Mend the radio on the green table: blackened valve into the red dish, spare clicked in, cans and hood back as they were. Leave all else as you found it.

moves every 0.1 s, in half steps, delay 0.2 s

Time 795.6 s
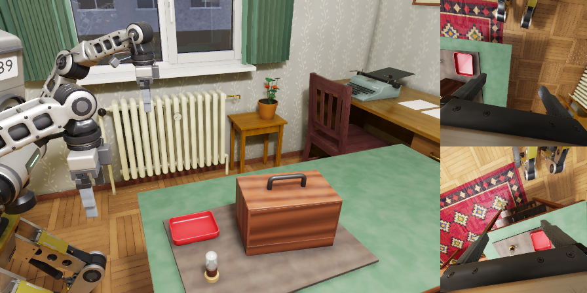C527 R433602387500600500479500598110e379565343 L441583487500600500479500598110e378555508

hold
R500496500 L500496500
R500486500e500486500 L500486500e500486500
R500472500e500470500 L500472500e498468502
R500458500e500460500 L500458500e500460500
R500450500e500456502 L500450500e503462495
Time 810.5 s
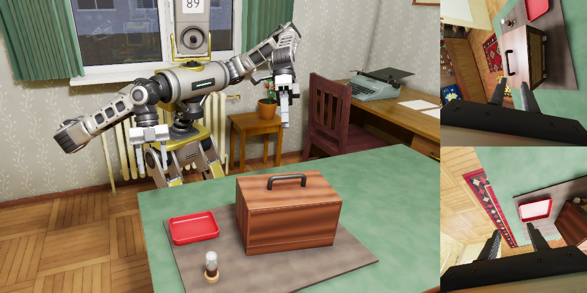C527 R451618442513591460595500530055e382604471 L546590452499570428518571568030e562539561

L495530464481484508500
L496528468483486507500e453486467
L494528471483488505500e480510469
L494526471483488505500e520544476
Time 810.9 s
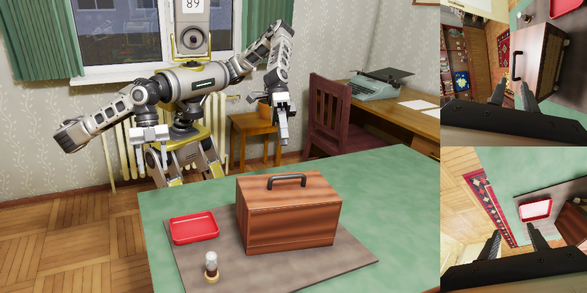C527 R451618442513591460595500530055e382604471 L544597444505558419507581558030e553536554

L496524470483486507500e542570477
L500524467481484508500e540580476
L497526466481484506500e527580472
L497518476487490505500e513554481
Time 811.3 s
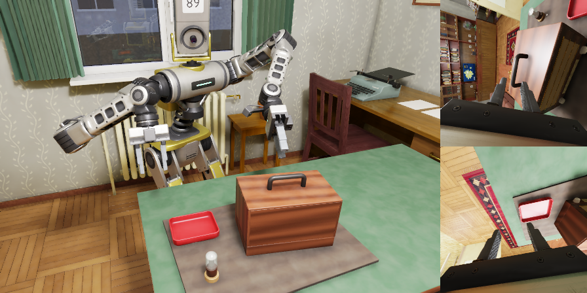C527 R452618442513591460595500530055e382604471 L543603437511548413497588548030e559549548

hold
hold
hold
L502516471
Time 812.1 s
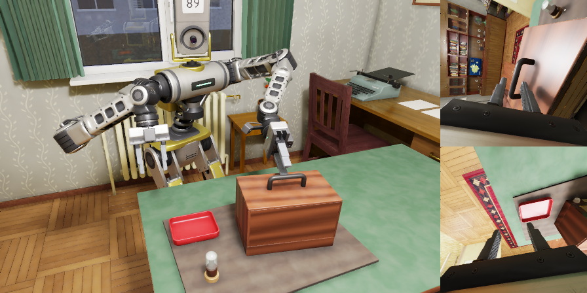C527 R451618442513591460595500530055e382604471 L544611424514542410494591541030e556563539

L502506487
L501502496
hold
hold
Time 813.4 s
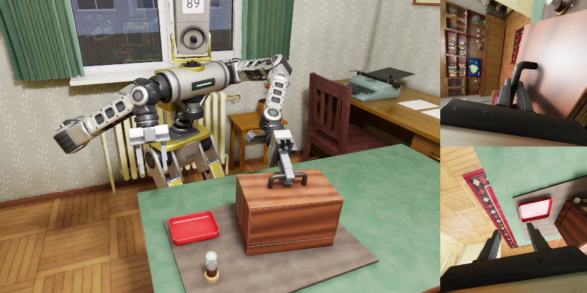C527 R452618442513591460595500530055e382604471 L545610420514543411493591542012e552563536

Re518532496
R508500498 L500480500
R518498496e503476485 L500460500
R524498495e495452485 L500438502e498470509
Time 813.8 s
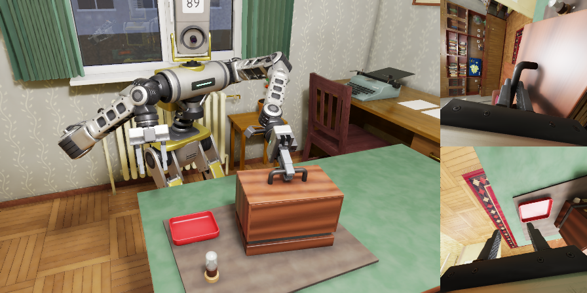C527 R452618442513591460595500531055e386608470 L545607420514542411493591542012e551562537

R526500495e493444485 L500426502e496464511
R529500494e507460482 L500422500e488460511
R537498491e529492472 L500422500
R545498489e547514468 L511428504
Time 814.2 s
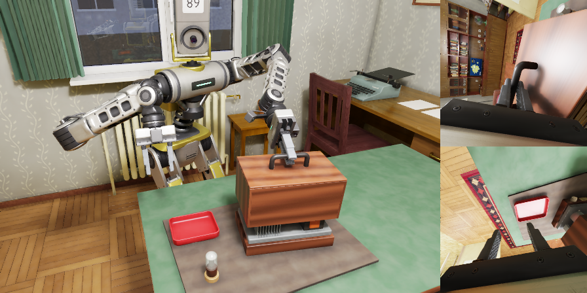C527 R458618441512591460595500530055e386598466 L545593420514543411493590542012e550553539

R547498489e555520469 L540436515
R549498490e555516471 L567452528
R549498490e552510473 L583476537
R549496488e550504476 L589490537
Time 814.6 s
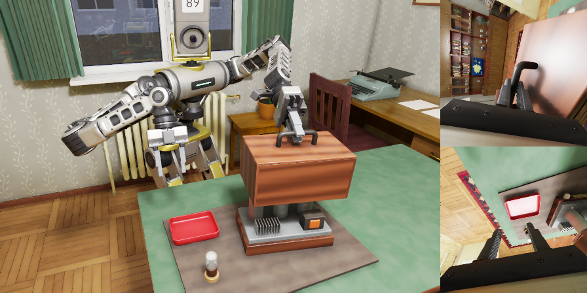C527 R468618438513591460595500530055e397602459 L553580424514543411493590542012e554548544

R549498488e547498478 L591496539
R558498486e555494477 L591496539
R576496483e566484473 L592496541
R591496478e576472473 L594498541
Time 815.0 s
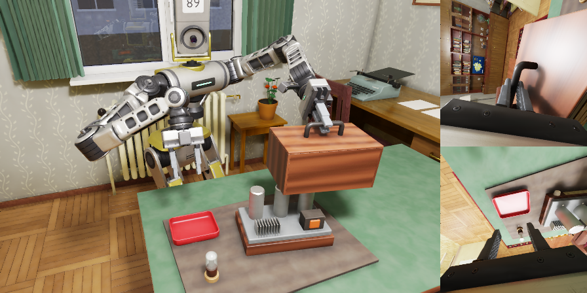C527 R480617435512591460595500530055e409601454 L573579433513542410494591542012e565551554

R597496477e577462477 L593496539
R595498477e576462483 L589496539
R595498477e580474490 L589496539
R597496477 L591496539
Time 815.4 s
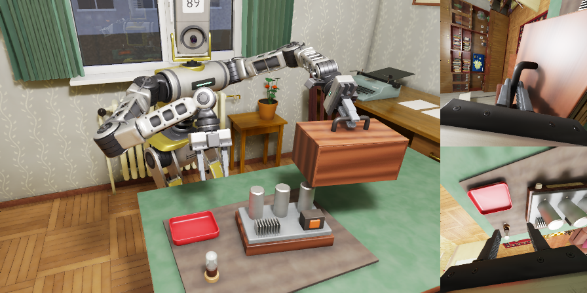C527 R501617430512591460595501530055e427594449 L593579442514542410493591542012e575558562

R597500477 L591496539
R584508479 L585496538
R560516486 L576496534
R533518493 L554496524
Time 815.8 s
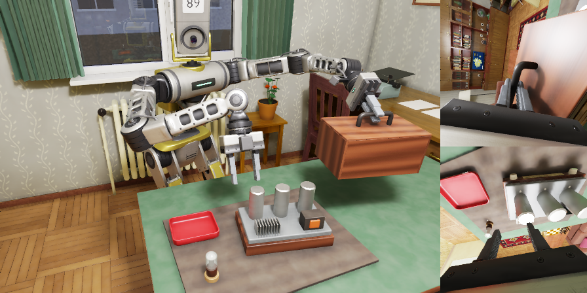C527 R522617425512591460595501530055e447591450 L613579451513542410493591542012e580566566

R514512497 L522496510
hold
L496496499
hold
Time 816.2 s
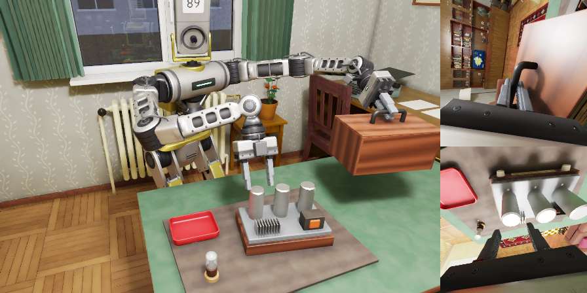C527 R526620424512591460595500530055e451591451 L620579454514542410493591542012e580568566

hold
hold
L498494502
hold
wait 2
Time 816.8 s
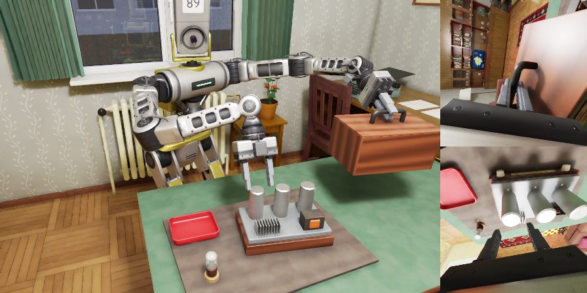C527 R526620424513591460595500530055e450591451 L620579454514542410493591542012e580568566

R498530500
R498560502
R498564502 L500496500
R498550500
R498532500
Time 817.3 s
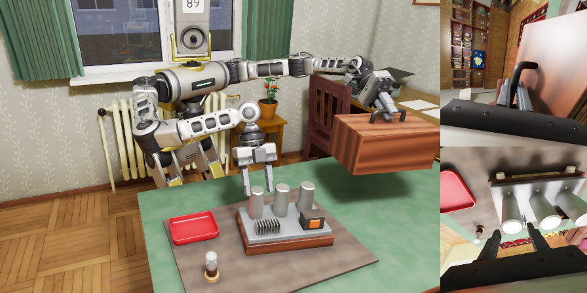C527 R526628424513591460595500530055e449596452 L620579454514542410493591542012e580568566

R500516500
hold
hold
R498498500500500498460
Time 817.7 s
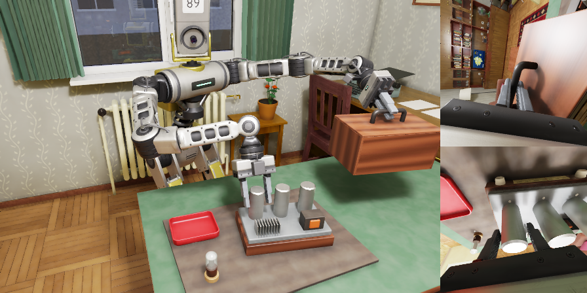C527 R526634424513591460595500530055e448598452 L620579454514542410493591542012e580568566

R498498500500500498460
R498498500500500500460
R500500500500500500490
R498498500500502500490
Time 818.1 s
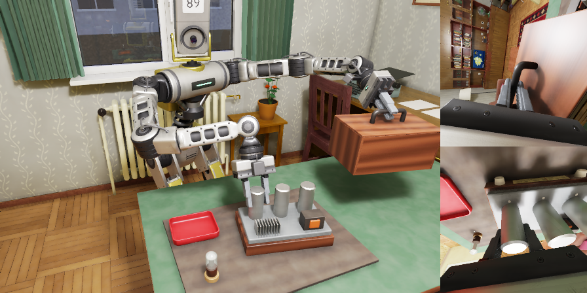C527 R526634424513591460595499530041e448598452 L620579454514542410493591542012e580568566

R498494500500516500490
R496490501500532500500
R494488501500538500500
R496486501500534500500
R498486500498506500500e509500502
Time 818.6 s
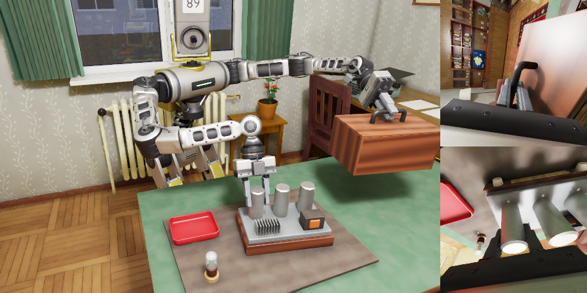C527 R526634424507591458599500516041e452597453 L620579453514542410493591542012e580568566

R502484502498478500500
R502484502500464498500
R502484502500462498500
R500488502498476500500
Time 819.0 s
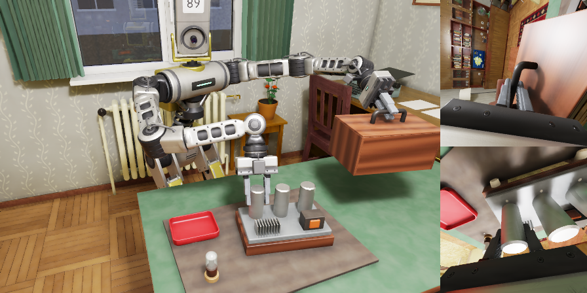C527 R526633424507591459599500517041e450597452 L620579453514542410493591542012e580568566

hold
hold
R498500502
hold
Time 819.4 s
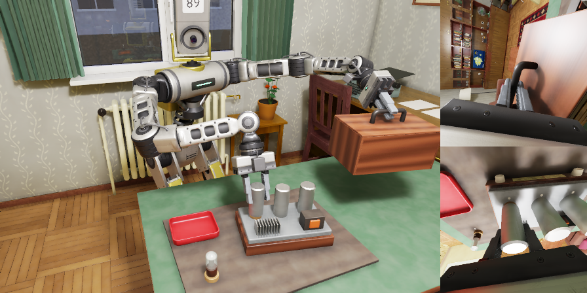C527 R526631424513590459595500531041e448597452 L620579454514542410493591542012e580568566

hold
hold
R498502502
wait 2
R498478500
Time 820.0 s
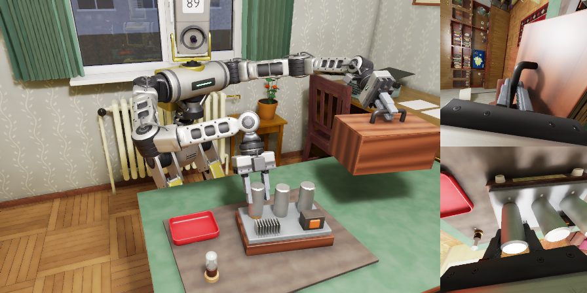C527 R526631425513590459595500531041e448597452 L620579454514542410493591542012e580568566

R498454500
R500436502
R500438502
R500462500
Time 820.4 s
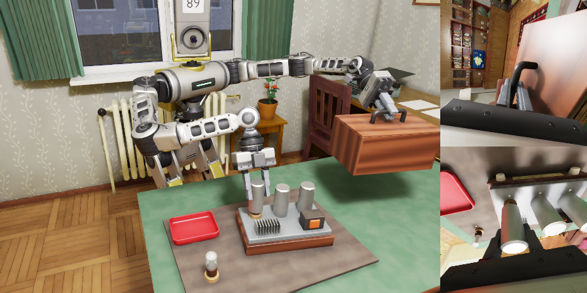C527 R526625425513590459595500531041e449593451 L620579454514542410493591542012e580568566

R498488500
hold
hold
hold
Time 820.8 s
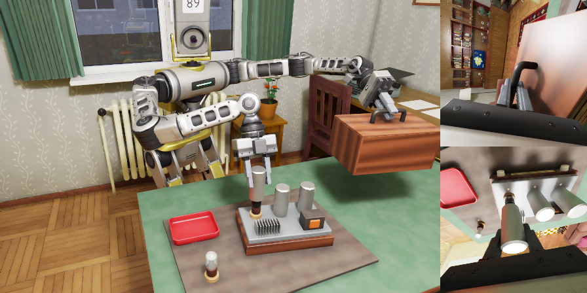C527 R526618424513590459595500531041e450590451 L620579454514542410493591542012e580568566

hold
R500498500
hold
R500498500
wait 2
R498476500
R499456506
R496460529
R491480555e493486497
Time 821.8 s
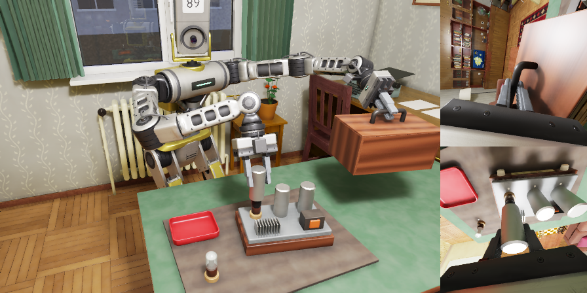C527 R526613425513590459595500531041e451588451 L620579454514542410493591542012e580568566

R487508578e478482494
R485538589e478480494
R487568578e485504497
R489588559e490536500
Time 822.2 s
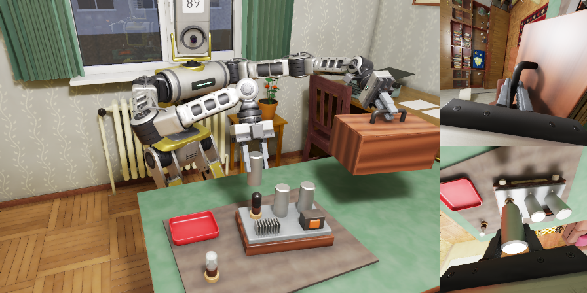C527 R524613438513590459595500531041e448584450 L620579454514542410493591542012e580568566

R493602536
R498604519502500500500
R500590508
R498568502
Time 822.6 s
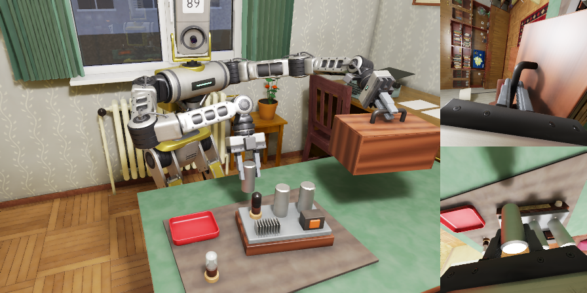C527 R522633449513590459595500531041e446594451 L620579454514542410493591542012e580568566

R498540500
R498518500
R500506500
R500502500500500500514
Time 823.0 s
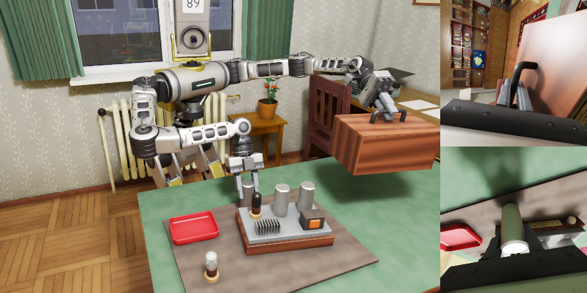C527 R522646449513591460595500531041e445598451 L620579454514542410493591542012e580568566

hold
hold
hold
hold
hold
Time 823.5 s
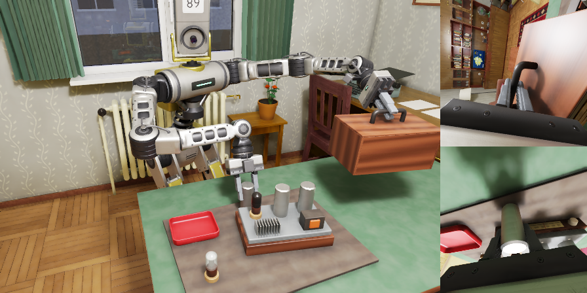C527 R522647449513591460595500531044e445598451 L620579454514542410493591542012e580568566

hold
hold
R500480500
R500460500
R498440500
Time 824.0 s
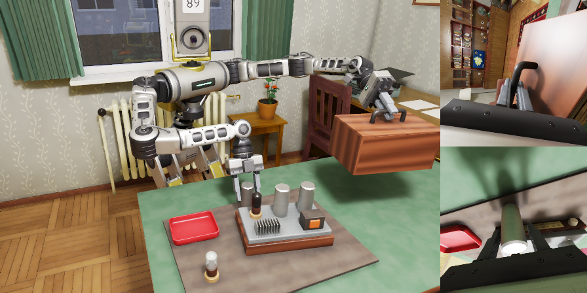C527 R522646449513591460595500531055e445598451 L620579454514542410493591542012e580568566

R499430496
R503434473
R508446445500500500489
R513456420
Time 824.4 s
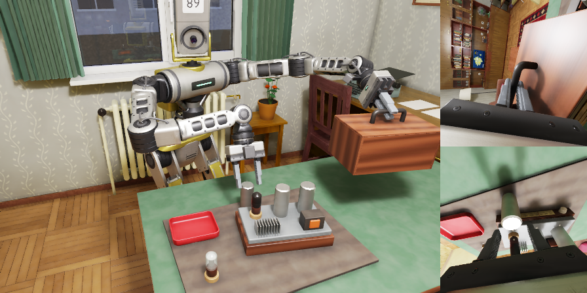C527 R522632447513591460595500531055e446591450 L620579454514542410493591542012e580568566

R514466407
R512474418
R508480439
R506488466
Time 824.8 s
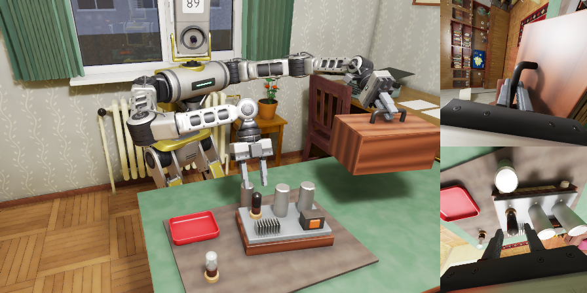C527 R525624429513591460595500530044e447586450 L620579454514542410493591542012e580568566

hold
hold
hold
R498534500
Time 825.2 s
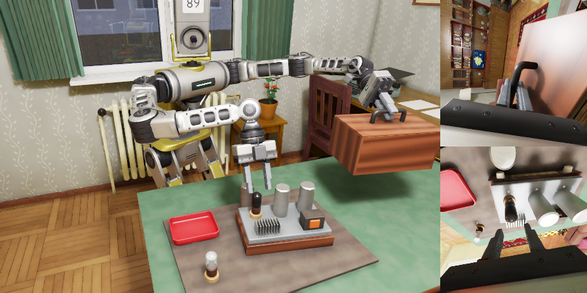C527 R526622424513591460595500531044e448585450 L620579454514542410493591542012e580568566

R498568500
R498572500
R500558502
R500536502
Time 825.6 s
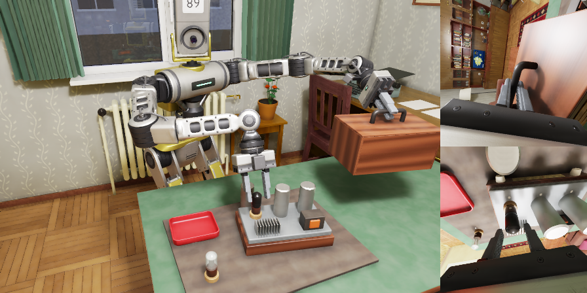C527 R526634424513591460595500531044e447590450 L620579454514542410493591542012e580568566

R500516502
hold
R498500500
R498500500500500500460
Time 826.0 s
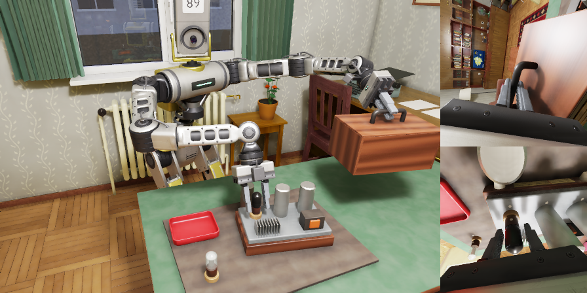C527 R526639424513591460595500531044e447592450 L620579454514542410493591542012e580568566

R498498500500500500460
R500498500500500500468
hold
R500496500
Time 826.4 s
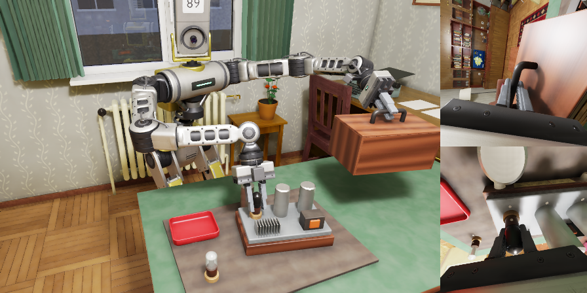C527 R526639424513591460595500531027e447592450 L620579454514542410493591542012e580568566

R498484500
R498470500
R498466502
R496472501
R476478501500498500500
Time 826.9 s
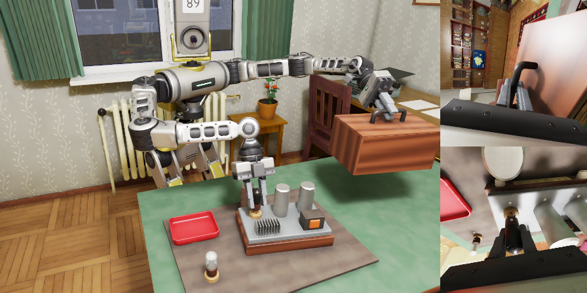C527 R526634424513591460595500531027e447590450 L620579454514542410493591542012e580568566

R449484500500496500500
R424502499500494500500
R408520498500492500500
R402528497500492500500
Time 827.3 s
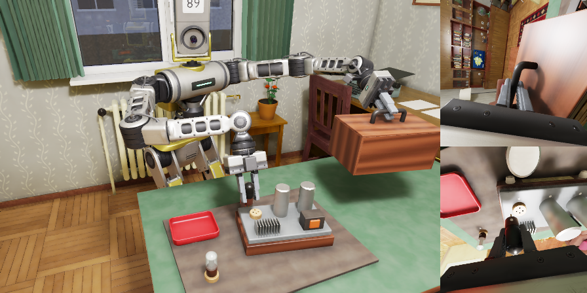C527 R513632424515591460594500534027e436589449 L620579454514542410493591542012e580568566

R402528499500492500500
R404528499500492500500
R406528498500492502500
R420522500500492502500
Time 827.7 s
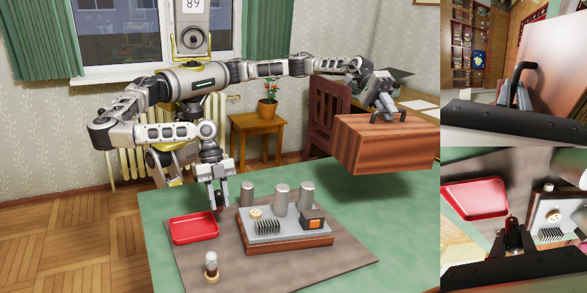C527 R494638423517590461592500539027e413591451 L620579454514542410493591542012e580568566

R441516500500494500500
R469508500
hold
hold
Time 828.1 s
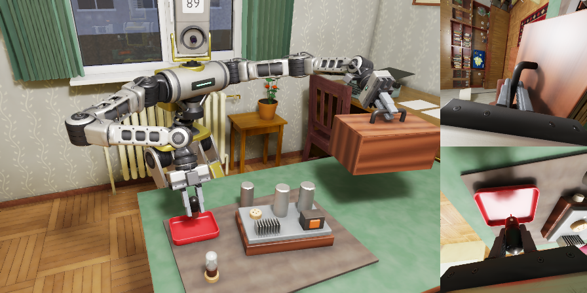C527 R481642423519590461590500543027e400589456 L620579454514542410493591542012e580568566

R500498500
hold
R500516500
R500546500
R498552500
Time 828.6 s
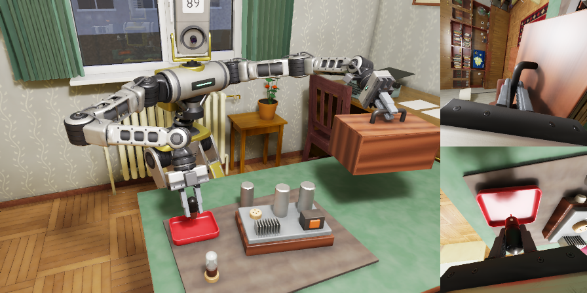C527 R481642423519590461590500543027e400590456 L620579454514542410493591542012e580568566

R498532500
R500512502
R500504502
R500502500500500500523
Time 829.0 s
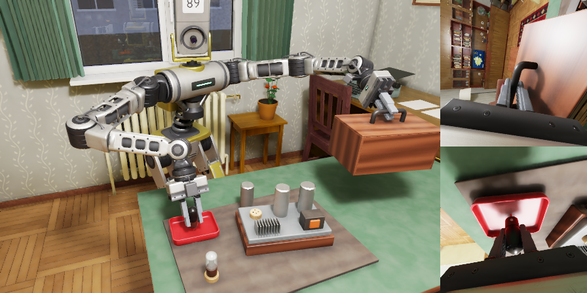C527 R481651423518590462590500543027e400592456 L620579454514542410493591542012e580568566

hold
hold
hold
R498488500
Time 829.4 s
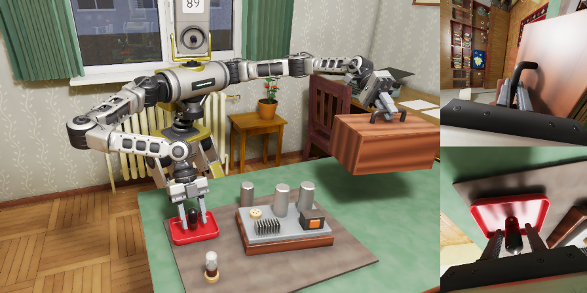C527 R481651423518590462590500543050e400592456 L620579454514542410493591542012e580568566

R498466500
R498442500
R500424502
R504430489
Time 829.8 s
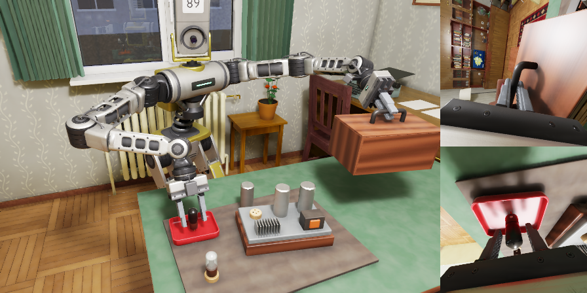C527 R481646423519590462590500543050e400590456 L620579454514542410493591542012e580568566

R510454467
R519478443502498500500
R528494423500496500500
R530502413500494500500
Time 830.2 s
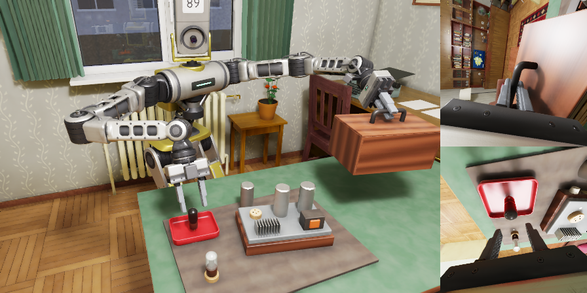C527 R483634418519591462590500543050e403588454 L620579454514542410493591542012e580568566

R531504408500494500500
R531506408
R531508408498496500500
R527506419
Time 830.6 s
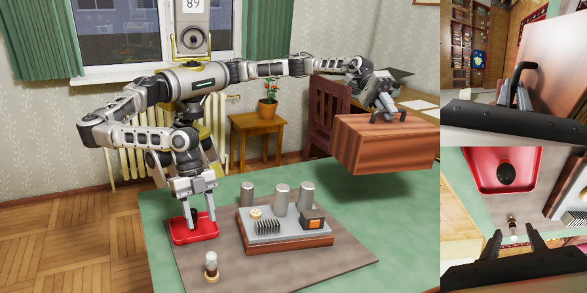C527 R490634399520591464588499547050e416590450 L620579454514542410493591542012e580568566

R520502437498498498500
R513502461498498498500
R505502483
hold
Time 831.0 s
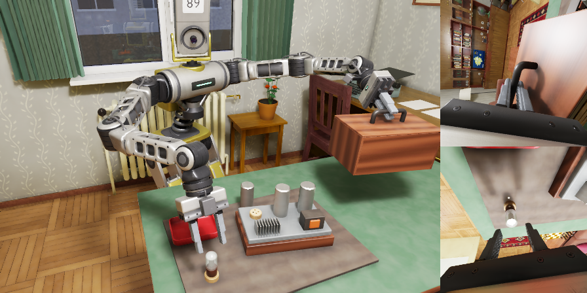C527 R495635383521591464587499549050e429590449 L620579454514542410493591542012e580568566

hold
hold
R500532500500498500500
R500566500500496500500
